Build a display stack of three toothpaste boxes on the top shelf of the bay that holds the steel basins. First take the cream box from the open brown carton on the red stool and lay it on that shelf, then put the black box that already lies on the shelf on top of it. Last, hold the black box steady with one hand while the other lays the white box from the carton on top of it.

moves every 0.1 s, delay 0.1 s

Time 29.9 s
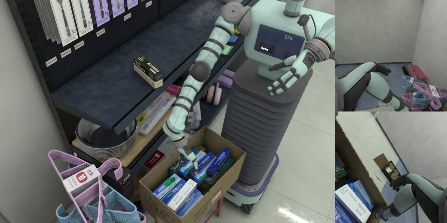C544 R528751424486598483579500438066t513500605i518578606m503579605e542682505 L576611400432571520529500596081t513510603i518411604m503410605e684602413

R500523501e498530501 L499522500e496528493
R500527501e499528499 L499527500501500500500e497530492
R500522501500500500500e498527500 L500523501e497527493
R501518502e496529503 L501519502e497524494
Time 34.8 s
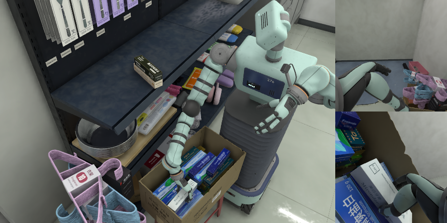C544 R526805419486598483578500437041t513511604i518564605m503565605e536736503 L576649400432571520528500596081t513510603i518411604m503410605e680649401

hold
Rm501494499
hold
hold
R500482502 Lt500495501i500505501m500506500
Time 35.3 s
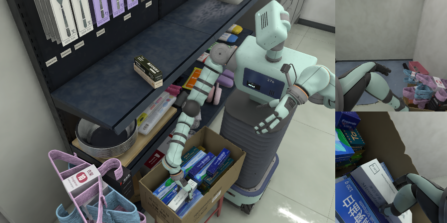C544 R526805419486598483578500437040t513511605i517563605m504564605e536736503 L576649400432571520528500596081t513510603i518411604m503410605e680649401

R500466502 Lt500490501i500510501m500511500
R500454502 Lt500491503i500506502m500503501
R501446500 Lt500498500i500501500m500501500
R501444496 Lt500498500i500503500m500503500
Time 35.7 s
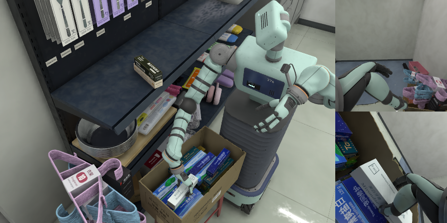C544 R526790419486597483578500437040t513511605i517563605m504564605e532737508 L576649400432571520528500596072t513502605i518418606m503417606e680649401

R502447490501501499500 Lt500485501i500510501m500507500
R505455475502504499500 Lt501469499i499519500m500512500
R508463464503508500500 Lt500501500i500494498m500501500
R510466468503513501500t501513498m500495499 Lt500510499
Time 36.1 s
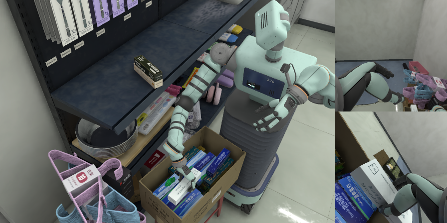C544 R527769411486598486575501434040t513511605i517563605m504564605e528731504 L576649400432571520528500596043t513484606i517433608m504425606e680649401

R509464479503516502500 Li501488498
R509460492503518503500 Li500498499
R508456501503518504500 Lt500503499i500501499
R507452508502518503500
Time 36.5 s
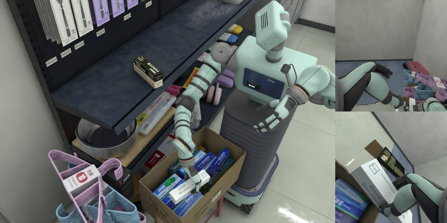C544 R531754404479598495556508418040t513511604i517563605m504564605e528723495 L576649400432571520528500596066t513499605i518421606m503421606e680649401

R507448512502517503500
R507447516503515503500
R507447518503514502500
R507447519502514502500e492478492
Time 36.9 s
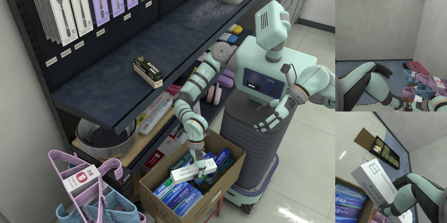C544 R534732409474597504534513407040t513511604i517563605m504564605e524717494 L576649400432571520528500596066t513500604i518421605m503421606e680649401

R505448521502515503500
R504451523503516503500
R502453524504518503500
R499456526504518503500
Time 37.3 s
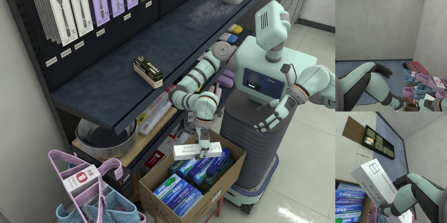C544 R536711418472595513511516402040t513511604i517564605m504564605e519705491 L576649400432571520528500596066t513500604i518421605m503421606e680649401

R497458528504518503500 L499499503
R494461530503519503500 L492504511501502502500
R491463532503519503500e483436520 L484509521502504504500
R488465536502517501500 L476514530504506505500
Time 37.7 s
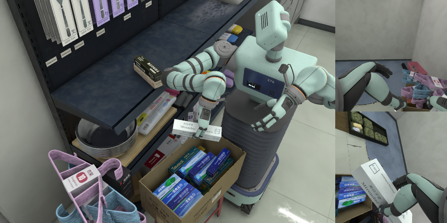C544 R534694430472593524482520404040t513511604i517564605m504564605e510682494 L574650403431569522530499595066t513500604i518421605m503421606e679649401

R485466541499515500500 L471517535505507506500
R482469544497513500500 L469517538505507507500
R479472546497512500500 L470518538505507507500
R477476547497512500500e489484547 L470518537505508507500
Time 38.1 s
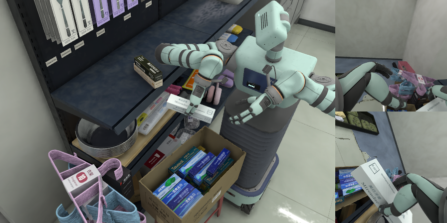C544 R527681448476593527462517409040t513511604i517564605m504564605e503660510 L561658418428561534540496592066t513500604i518421605m503421606e669653398

R475480547497512499500 L470518537505508507500
R473484547497511500500 L471518537505507507500
R473487548497511500500 L471519537505507507500
R472489548497510500500 L470518536505507507500
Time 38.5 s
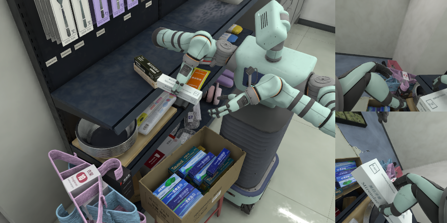C544 R516673468480595525447511416040t513511604i517564605m504564605e499654533 L547666435427550546550494586066t513500604i518421605m503421606e654660397

R471490548497510500500 L470518536505507507500
R472491547497511500500 L471518536504507507500
R472491547497511500500 L472518537504507507500
R472490547496510500500 L472517537505506507500
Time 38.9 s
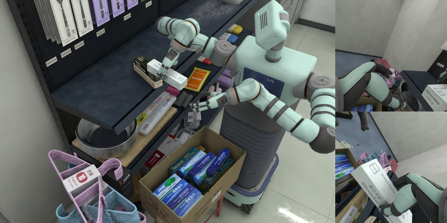C544 R503670488484596522434506425040t513511604i517564605m504564605e502653559 L533675451428540557560494580066t513500604i518421605m503421606e637672399

R472490546496510501500 L472516537505506507500e465541521
R473491546497510501500 L472515537504506507500e467543526
R474494545497510501500 L472515537505507507500e469545531
R476500540498508501500 L472513539505507507500e472539533
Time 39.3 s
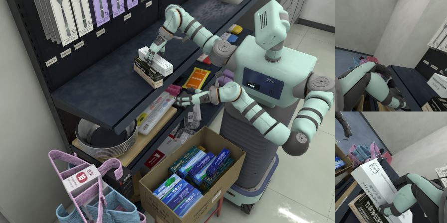C544 R490667509487597519423502436040t513511604i517564605m504564605e516650583 L520682468431528567568495573066t513500604i518421605m503421606e622688409

R480506534499504500500i501492499m499495499 L472513539505507507500e474529534
R486507525499502500500 L473511539505507507500e477520533
R491507518 L474509539505507508500e479516534
R496503509 L478507535505507507500e482513532
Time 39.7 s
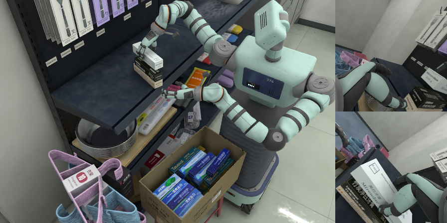C544 R482671522488598518420501441040t513511604i518564606m503564605e528650595 L507687486437516576577497564066t513500604i518421605m503421606e610701423

Re502497500 L482504530505506506500e485505527
L487502522504504505500e488497519
L491501516502503503500e491494513
L496500508e494496507
